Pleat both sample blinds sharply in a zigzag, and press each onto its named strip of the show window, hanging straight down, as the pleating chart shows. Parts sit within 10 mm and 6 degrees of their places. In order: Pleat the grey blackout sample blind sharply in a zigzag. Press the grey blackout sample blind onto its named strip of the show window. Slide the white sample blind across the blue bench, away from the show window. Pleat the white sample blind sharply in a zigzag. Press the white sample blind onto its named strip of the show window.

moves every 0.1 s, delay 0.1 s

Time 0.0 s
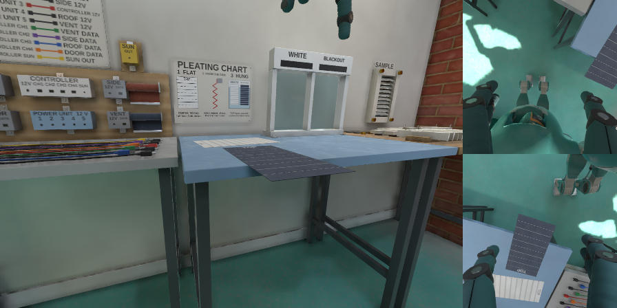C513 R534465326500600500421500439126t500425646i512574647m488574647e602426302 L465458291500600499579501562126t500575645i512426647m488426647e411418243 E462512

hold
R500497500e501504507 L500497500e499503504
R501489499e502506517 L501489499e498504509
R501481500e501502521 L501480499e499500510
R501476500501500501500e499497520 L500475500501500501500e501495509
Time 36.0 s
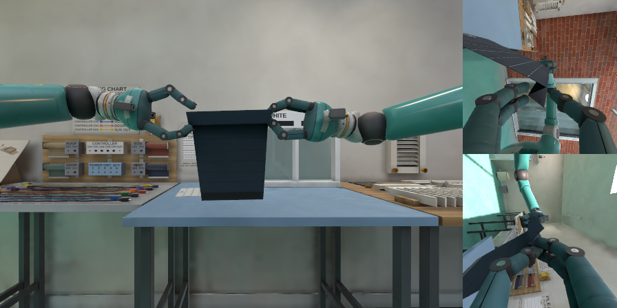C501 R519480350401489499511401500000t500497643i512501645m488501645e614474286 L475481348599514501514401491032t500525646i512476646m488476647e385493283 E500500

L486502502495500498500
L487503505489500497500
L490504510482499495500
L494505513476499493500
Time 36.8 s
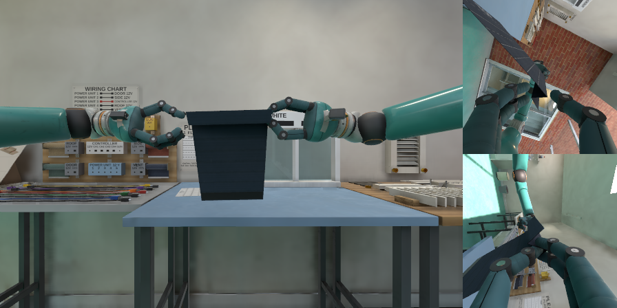C501 R519480350401489499511401500000t500497643i512501645m488501645e614474286 L468484356600499500499410543032t500525646i512476646m488476647e389496285 E500500

L499502503493500498500
hold
hold
hold
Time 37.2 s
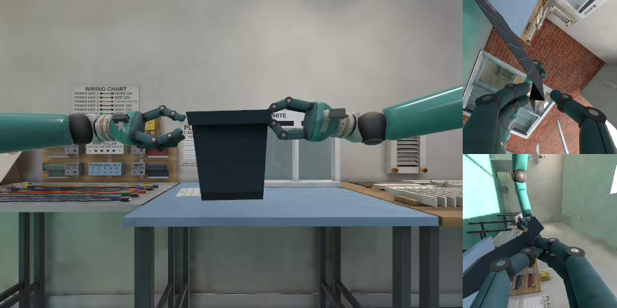C501 R519480350401489499511401500000t500497643i512501645m488501645e614474286 L468485357600497500497413548032t500525646i512476646m488476647e389497285 E500500

hold
L503504501484495495500t500495500i500505500m500505500
L507509501468490489500e485510483
L508513501460487486500t500495500m500505500
L509512501459487486500t500495500i500505500m500505500
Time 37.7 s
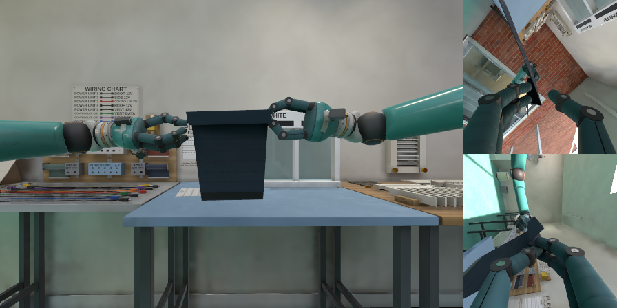C501 R519480350401489499511401500000t500497643i512501645m488501645e614474286 L470488358598487516480438576023t500520646i512480646m488480647e385500280 E500500

L512507500474492491500t500495500i500505500m500505500
L514503500490497497500t500495500m500505500
L511501501t500495500i500505500m500505500
L506500500t500495500i500505500m500505500
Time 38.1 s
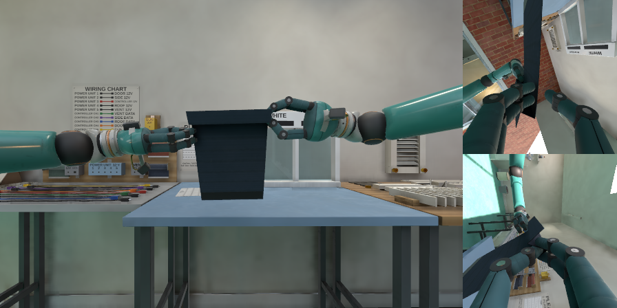C501 R519480350401489499511401500000t500497643i512501645m488501645e614474286 L475490358595485527469461587012t500515646i512485646m488486647e383502277 E500500

Lt500495500i500505500m500505500
L501499500t500495500i500505500m500505500
Lt500495500i500505500m500505500
L500500500t500495500i500505500m500505500
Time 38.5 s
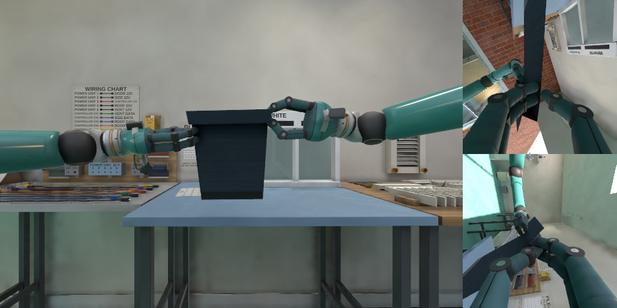C501 R519480350401489499511401500000t500497643i512501645m488501645e614474286 L476489358595485527470460586001t500509646i512491647m488491647e383502278 E500500

Lt500499500i500505500m500501500
L500500500501500500500t500488494i500509496m500510495
L500499500504500500500t500476485i500518490m500520489
L500499501508500500500t500467476i500524485m500527484
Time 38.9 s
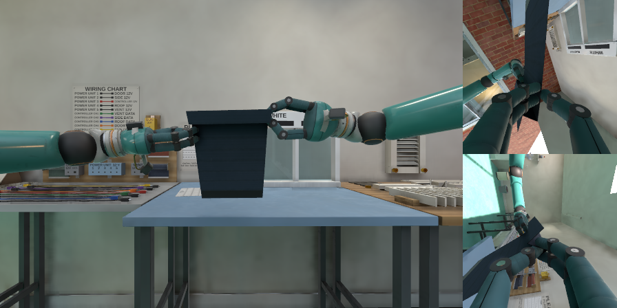C501 R519480350401489499511401500000t500497643i512501645m488501645e614474286 L476489358595484526470458585000t500507645i512494646m488493646e384502278 E500500

R500499499501499500500 L500498502515499500500m500525485
R501497499 L500497503522499500500t500468478m500525486
R501496498502500501500 L499494503529499500500t500469478
R501496498 L500492503536499500500
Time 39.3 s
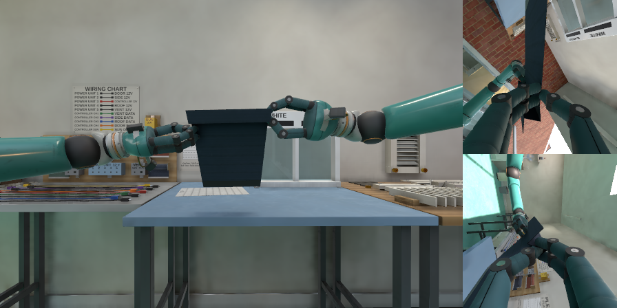C501 R519479350401489499512401498000t500497643i512501645m488501645e614474286 L476487359595477520470433568000t500506645i512494646m488494646e389508280 E500500

R502497498502500500500 L500491503542499499500
R502496498502499500500 L500489502546499499500
R502495497502499500500 L500487501550499500500
R501495497502500500500 L500485499553499500500e528490523
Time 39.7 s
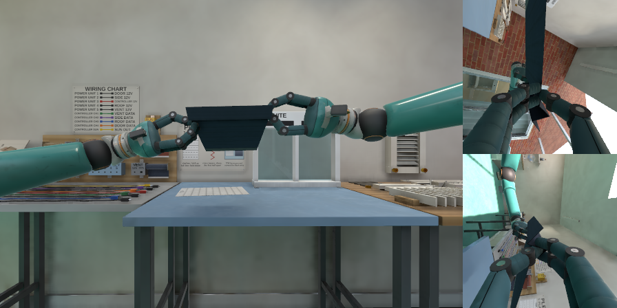C501 R519477349401488497512401495000t500497643i512500645m488501645e615473286 L476482359595469502469405511000t500506645i512494646m488494646e401512287 E500500

R502495497502500501500 L500485498553499499500e525484522
R502495497502500501500 L500486496553499499500e523480521
R502495498502500500500 L501487495552499499500
R502495498503499500500 L500487493550499500500
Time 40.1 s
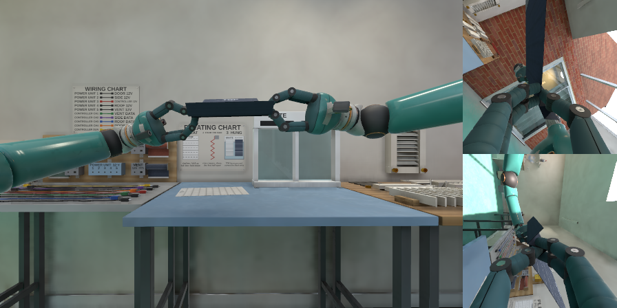C501 R520475347401488497512401492000t500497643i512501645m488501645e616472285 L476477357595476480469426441000t500506645i512495646m488494646e411505296 E500500

R501496498 L500490492544499500500
R501496498502500500500 L500491493540500500500
R501496498 L500494494533500500500
R501497499501500501500 L501495495527500500500
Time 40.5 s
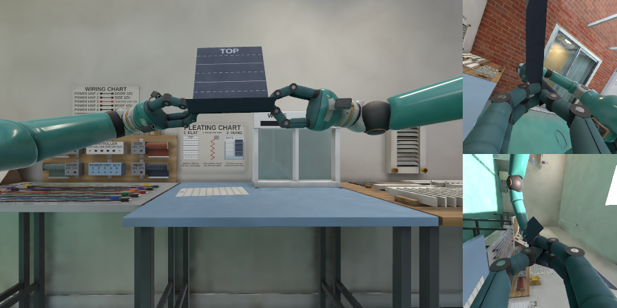C501 R520474347401488496513401489000t500497643i512501645m488501645e616472284 L477474354595491471470471409000t500506645i512495645m488494646e413498299 E500500

L502496496519500500500
R500499500 L505498497511500500500
L509500498505501500500
R499500499 L513500499
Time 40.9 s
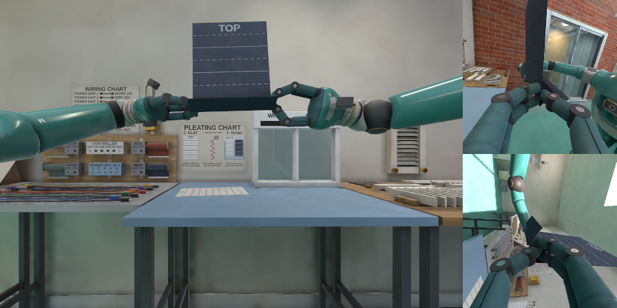C501 R521473347401487496513402488000t500497643i512500644m488501645e616472284 L478473353595497470470490405000t500506644i512495645m488494646e413497300 E500500

L513500499
L512500499499500500500
R493500499500499500500 L510500499496501500500
L509501499492501500500
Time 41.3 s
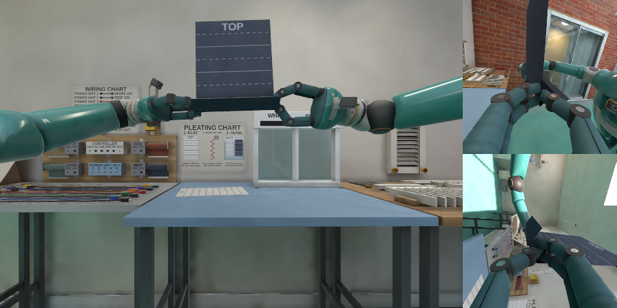C501 R522473347401487496513402488000t500497643i512500644m488501645e617472283 L479473353595496470470488405000t500506644i512495645m488494645e414497300 E500500

L509501500489501500500
L508501500489501500500
L508501499493501500500
hold
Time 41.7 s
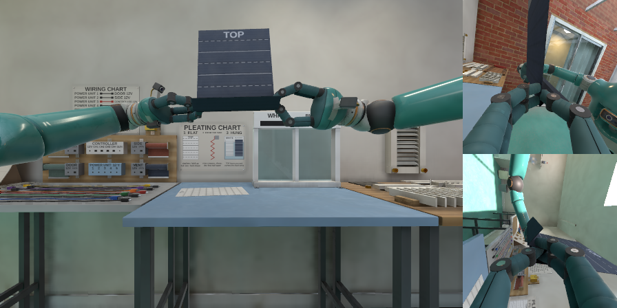C501 R522473347401487496513402488000t500498642i512500644m488501645e617472283 L480473354595493471470476407000t500506644i512495645m488494645e414498300 E500500

hold
hold
R492500499504499500500 L501500498t500483491i500512495m500513494
R492501498509499500500 L494500498500501500500t500501500i500501500m500501500
R493502498514500500500 L493500498501501500500t500501500i500499500m500499500
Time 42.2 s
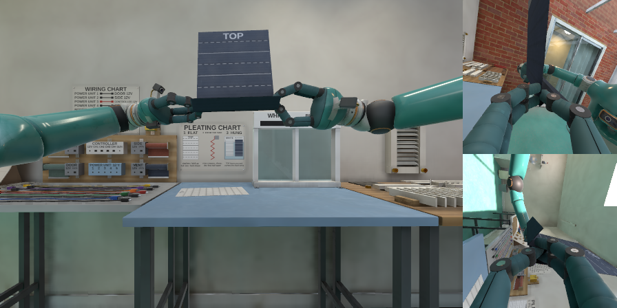C501 R522473346401487495513402484000t500498642i512500644m488501645e616472284 L479473354595493471470476408000t500507645i512495645m488494646e414498299 E500500

R497503498519500499500 L495500499503501500500t500502500i500497500m500497500
R500504498522500499500 L498500499505500500500t500502499i500496500m500496500
R500504498523500500500 L499499498507499500500t500507499i500491500m500492500
R500505498523500500500e498503502 L499500497504496503500t500509500i500491500m500492500
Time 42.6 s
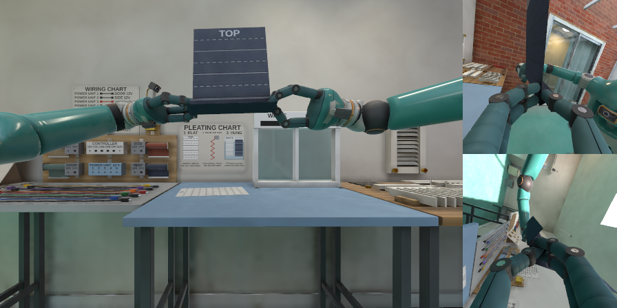C501 R520475345401489492513411457000t500497643i512500644m488501645e615475285 L477473353595495470470482406003t500510645i512491645m488490646e413497299 E500500

R500505499523500500500 L499501495498491506500i500493501
R500504499522501499500 L500503494488486507500t500504501i500496501m500496501
R499504500520501499500 L500503494478482508500
R500502500512500500500 L500503495467480508500e458503473
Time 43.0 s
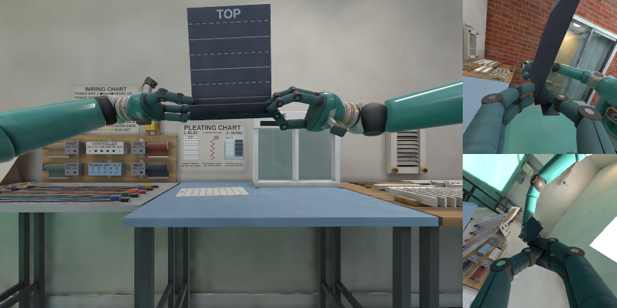C501 R520477345401493489513430430000t500497643i512500644m488501645e615476286 L477474351599501486487471405018t500519645i512483646m488483646e401502292 E500500

L500503496462481506500
L501502497468486504500
L501500498479491502500i500499500
L500501499490495501500
